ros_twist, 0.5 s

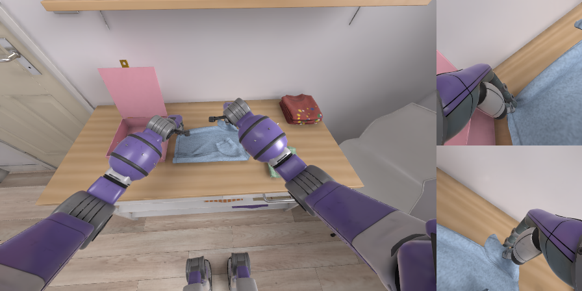R 633 -89 817, 17 -1 -99, 98 -6 17, 0, tips 15 38 124, 21 50 125, 4 46 125, -13 46 122. L 624 132 772, 16 -1 -99, -98 6 -16, 0, tips 13 -40 123, 21 -43 123, 4 -49 126, -13 -47 122. Base. Head -5 55. Camera 156 -6 1308, 57 -5 -82, -9 -100 0

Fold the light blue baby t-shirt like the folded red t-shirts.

right_twist: {linear: {x: -0.079, y: -0.006, z: -0.018}, angular: {x: 0.00, y: -0.21, z: 0.01}}
right_gripper: {position: 0.000}
right_thumb: {thumb_x: 0.000, thumb_y: 0.000, thumb_z: 0.000}
right_index: {index_x: 0.000, index_y: 0.000, index_z: 0.000}
right_middle: {middle_x: 0.000, middle_y: 0.000, middle_z: 0.000}
right_ring: {ring_x: 0.000, ring_y: 0.000, ring_z: 0.000}
left_twist: {linear: {x: -0.010, y: -0.001, z: 0.000}, angular: {x: 0.00, y: -0.22, z: 0.00}}
left_gripper: {position: 0.000}
left_thumb: {thumb_x: 0.000, thumb_y: 0.000, thumb_z: 0.000}
left_index: {index_x: 0.000, index_y: 0.000, index_z: 0.000}
left_middle: {middle_x: 0.000, middle_y: 0.000, middle_z: 0.000}
left_ring: {ring_x: 0.000, ring_y: 0.000, ring_z: 0.000}
cmd_vel: {linear: {x: 0.000, y: 0.000}, angular: {z: 0.000}}
head: {pan: 0.00, tilt: 0.00}
